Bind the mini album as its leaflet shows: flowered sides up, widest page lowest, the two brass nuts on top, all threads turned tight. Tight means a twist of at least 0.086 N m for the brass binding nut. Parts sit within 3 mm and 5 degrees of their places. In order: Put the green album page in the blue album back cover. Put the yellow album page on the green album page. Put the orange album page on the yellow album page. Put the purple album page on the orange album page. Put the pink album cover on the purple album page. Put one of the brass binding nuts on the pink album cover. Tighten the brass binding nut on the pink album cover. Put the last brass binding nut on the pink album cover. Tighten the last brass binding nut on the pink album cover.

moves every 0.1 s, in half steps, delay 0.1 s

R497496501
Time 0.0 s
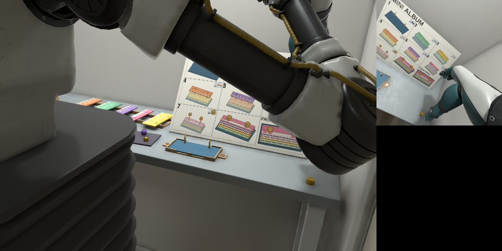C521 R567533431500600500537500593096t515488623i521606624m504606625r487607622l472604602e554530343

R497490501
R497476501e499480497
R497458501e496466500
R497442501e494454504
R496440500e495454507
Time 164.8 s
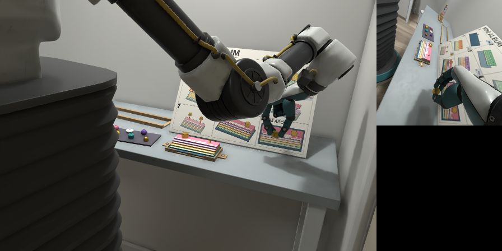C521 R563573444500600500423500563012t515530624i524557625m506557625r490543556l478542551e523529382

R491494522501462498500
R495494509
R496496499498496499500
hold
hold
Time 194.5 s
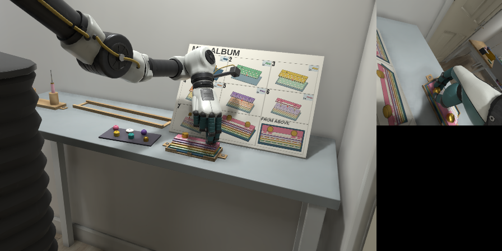C521 R522584454500600500519500402011t515533624i524559625m506559625r490542556l478542551e457525426

R496496499500498500500t502509497i499496499m500497498
R496494499500496500500t500503500i500499500m500499500
R496492499500492500500t499499500i500501500m500501500
R496492499500486500500t499497500i500503500m500503500
R496492499500470500500t500496500i500505500m500505500
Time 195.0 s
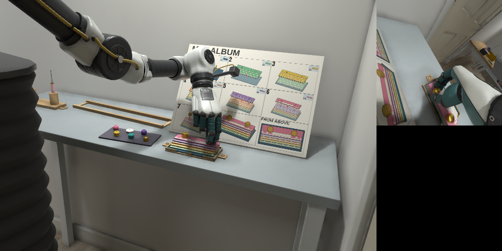C521 R522584454500600500521500402013t515531625i524560625m506560625r490542556l478542551e457526426

R496492499500450500500t500491499i500511500m500511500r500500503l500499504
R496496500500418500500t500493499i500508500m500509500r500499504l500499503
R497496501501392498500t500496500r500498507l501498506
R498496499501378498500m500501500l500500503
R499494497501374498500r500499505l500500503
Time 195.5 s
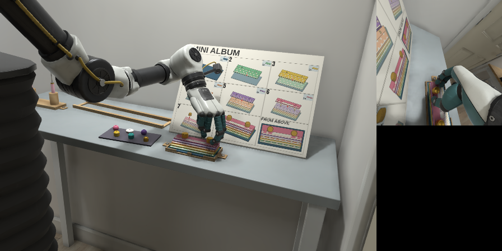C521 R522584454500600500575501434033t515522624i524570625m506571625r490541562l478540555e444542412

R499496497501376498500r500500502l500500502
R501496498501374498500r500500502
R500496500501374498500
R499496502501376498500l501500501
R499498502501378498500
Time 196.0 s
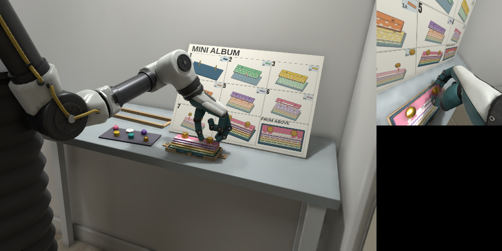C521 R522583454500600500598500522032t515523625i524570625m506570625r490540565l478540558e441550394

R499496502502382501500
R499496502502382501500l500499501
R499496502501380503500
R497496501501382503500
R499494502501384503500
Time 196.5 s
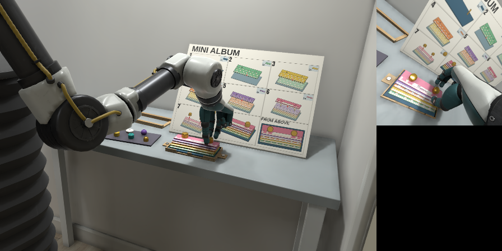C521 R522584454501600499533501594032t515523625i524570625m506570625r490540566l479539559e457547378

R499494502501386503500
R499494502501386503500
R497494501501392503500
R497494503501408503500
R496496500499422502500
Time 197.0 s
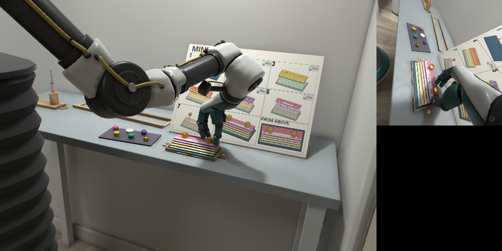C521 R522584454501600500442501581032t515523625i524570625m506570625r490540566l478539560e473534391

R496496500499430502500
R496496499500448500500
R496494500500472500500
hold
hold
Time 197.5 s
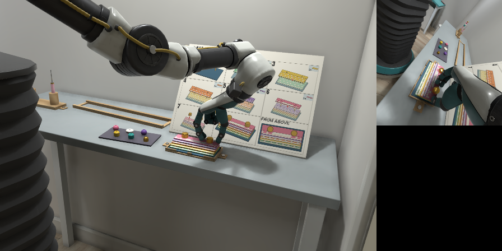C521 R522584454500600501410500543032t515523625i524570625m506570625r490540566l478539560e479520409

hold
R496496499t500506500i500496500m500495500
R494496498500502500500
R495496496500504500500t500506500i500496500m500495500
R497496497500506500500t500506500i500496500m500495500
